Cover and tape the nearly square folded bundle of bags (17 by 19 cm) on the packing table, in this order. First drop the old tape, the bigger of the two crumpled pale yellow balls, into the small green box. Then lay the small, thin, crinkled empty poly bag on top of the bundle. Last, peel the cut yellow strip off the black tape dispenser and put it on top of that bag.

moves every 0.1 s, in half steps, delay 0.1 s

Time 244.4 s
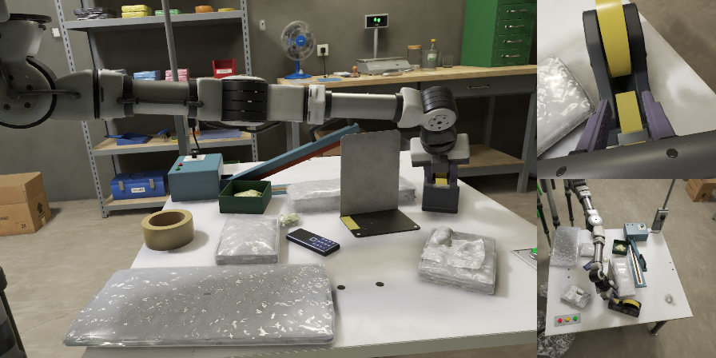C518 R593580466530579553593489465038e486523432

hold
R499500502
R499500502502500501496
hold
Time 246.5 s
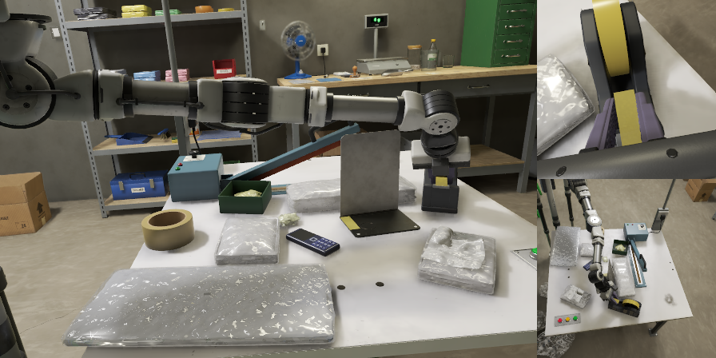C518 R594580466530578555593490464024e487524430

R497458478501522508500
R492460467499528512500
R489470457495532514500
R488482449495534514500
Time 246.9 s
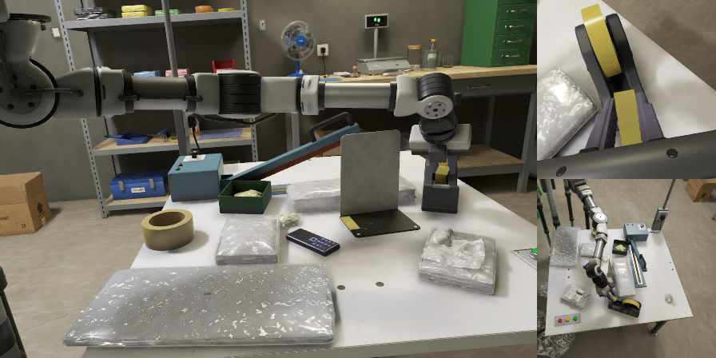C518 R593572461535579550586495449024e483521440

R486490445493534512500
R484498441495534511500
R485502439496536509500
R483504438496536509500
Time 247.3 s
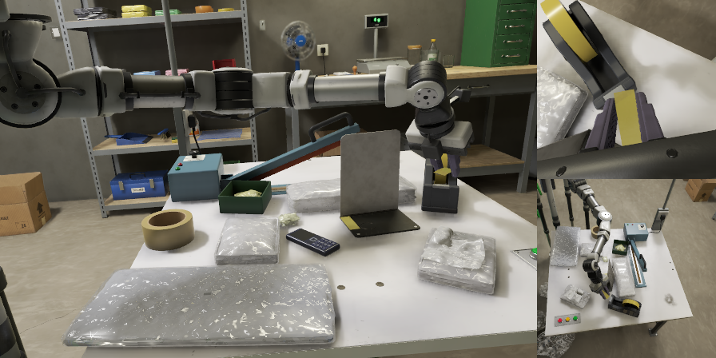C518 R590570448539584538570500428024e480520447

R483504438496536509500
R483506435495536506500e489516515
R483508435496536505500
R482508437498536503500
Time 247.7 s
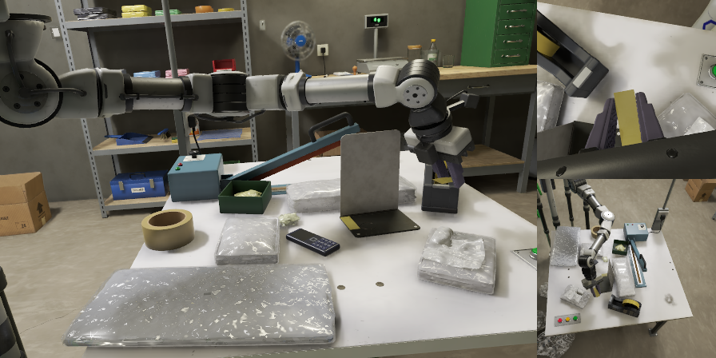C518 R586571434543587524548501412024e477522451

R483506435497538500500
R483508435497538500500
R482510437497536500500
R482508437498536499500
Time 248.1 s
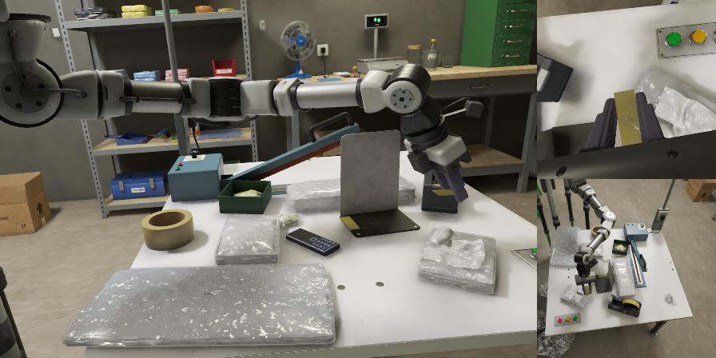C518 R582572421547588510521500402024e475525454

R483508435500538497500
R483508438499538494500
R483510438499536494500
R484510441499534494500
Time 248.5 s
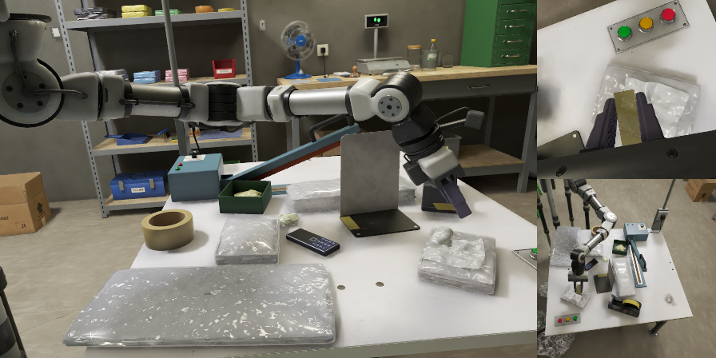C518 R579574407550586496494499400024e473527456

R485510447500530493500
R490510463500524493500
R495510476499516494500
R497508490
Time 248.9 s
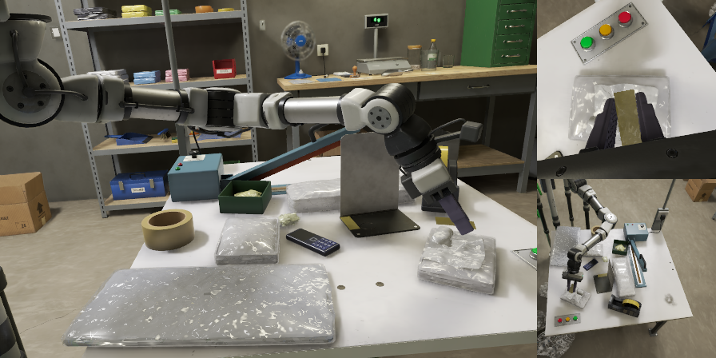C518 R576576397552584486473500404024e472530456

R500502497500502500500
hold
hold
R502512501
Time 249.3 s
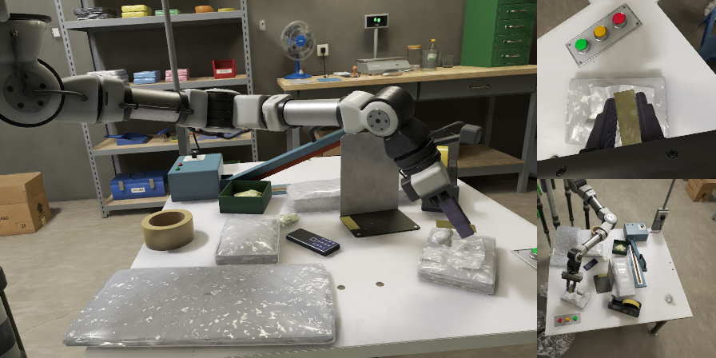C518 R576577396552584484471500404024e472531456

R504526501
R506538499
R504542498
R501536498
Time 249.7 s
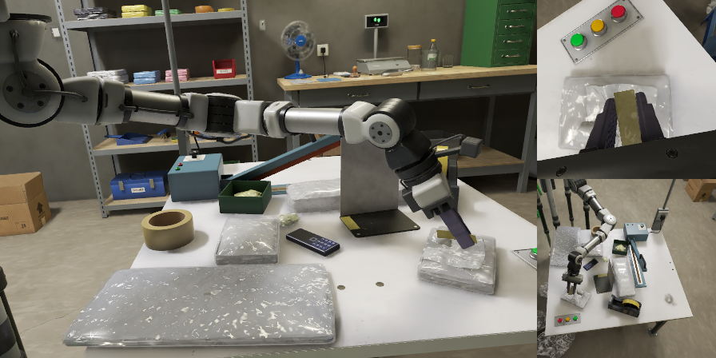C518 R577583396552584485472500404024e472533455

R500524500
R500512500
hold
hold
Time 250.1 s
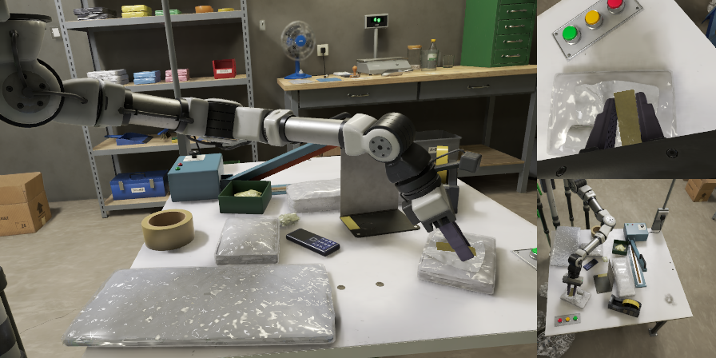C518 R577588396552584485472500404024e471536455

R500500500
R500500500500500500510
hold
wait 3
R500500500500500500497
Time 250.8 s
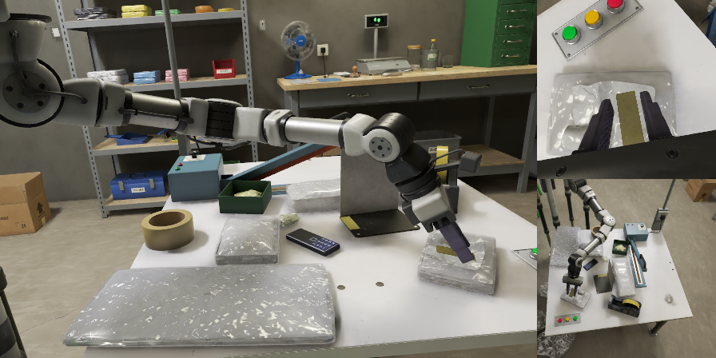C518 R577588396552584485472500404034e471536455

hold
hold
R500500500500500500496
hold
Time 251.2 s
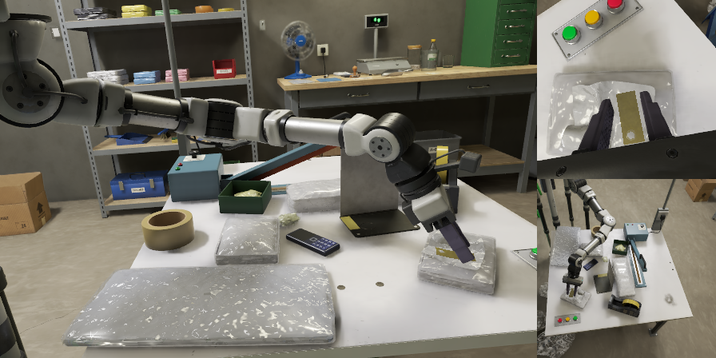C518 R577588396552584484472500404031e471536455

R500498500500500500503
R499486502
R496470502500500500510
R492448504
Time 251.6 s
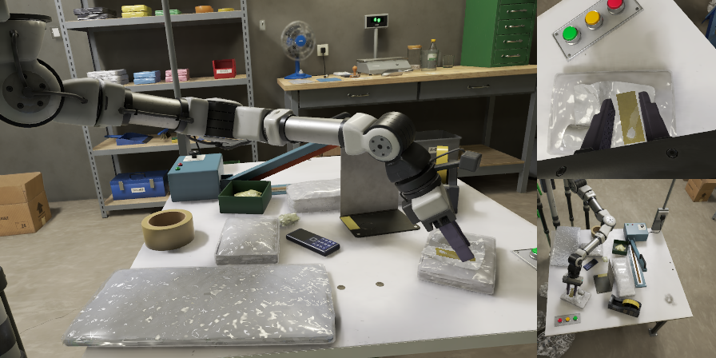C518 R577586396552584484472500404033e471535455

R488432503500500500518
R481418506
R475414507500500500520
R474418508
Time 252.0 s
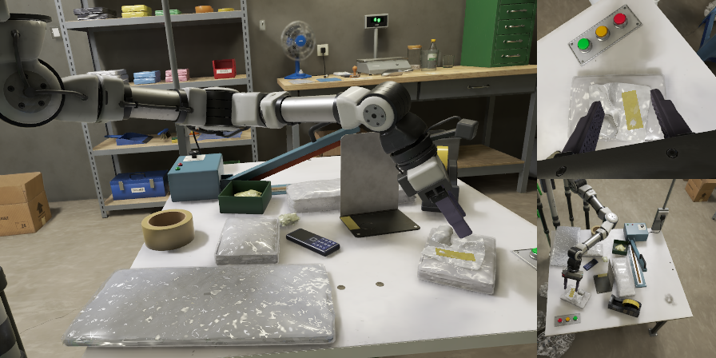C518 R574573397552584485472500404058e471529458

R477430508500500500509
R484448505
R490466503
R496482502
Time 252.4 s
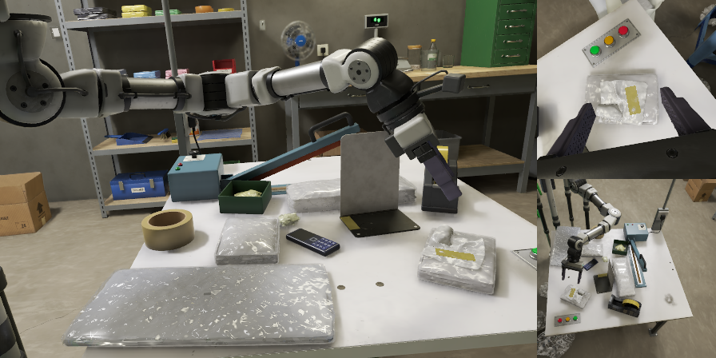C518 R569557399553584484472500404080e469522463

hold
hold
hold
hold
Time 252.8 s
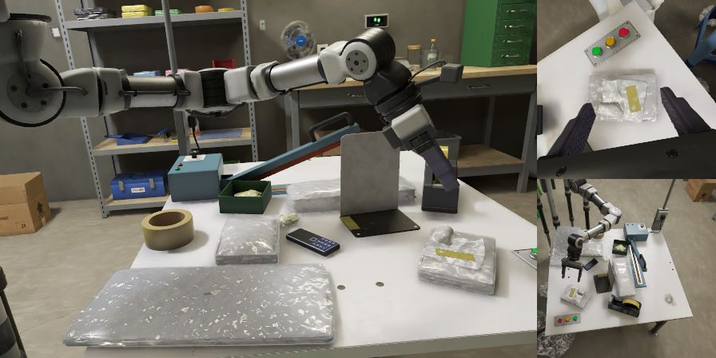C518 R569555399553584484472500404080e469521463

hold
hold
hold
hold
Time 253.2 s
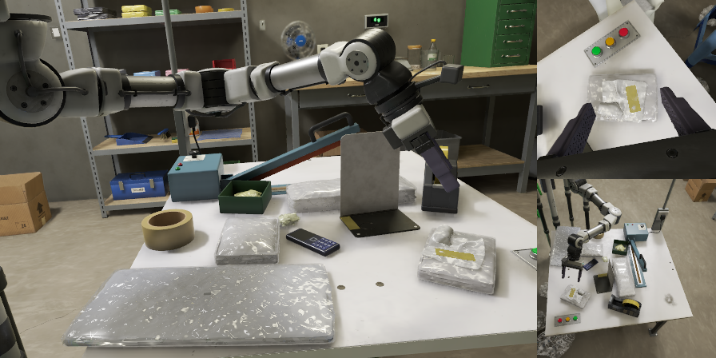C518 R569555399553584484472500404080e469521463

hold
hold
hold
hold
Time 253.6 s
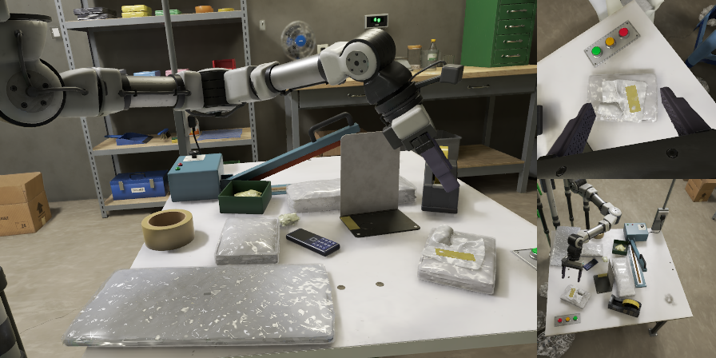C518 R569555399553584484472500404080e469521463

done
